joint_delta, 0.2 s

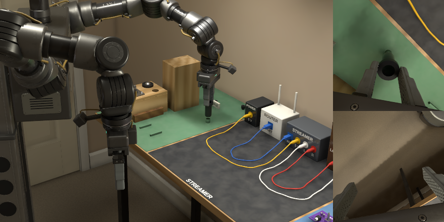R joints 19 129 -28 112 -70 32 101, 260 -627 1072, 0 0 -100, 0 100 0, 110. L joints 104 3 -122 65 -66 25 -59, 630 105 894, 1 -1 -100, -54 -84 0, 34. Torso joints 685. Camera 227 -1757 1782, 12 89 -44, 99 -13 0

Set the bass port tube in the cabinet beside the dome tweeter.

R500501501501500500501500 L550536541572462499556496
